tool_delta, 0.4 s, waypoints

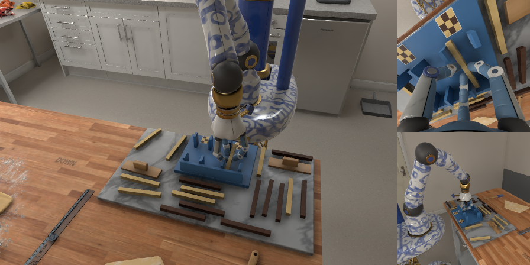R 73 572 602, 6 100 -2, 23 -3 -97, 15, tips 0 -15 146, 15 8 146, -13 8 145. Base. Camera 625, -2 63 78, 100 3 0

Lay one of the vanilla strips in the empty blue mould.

R499499511500500500499 B500500500
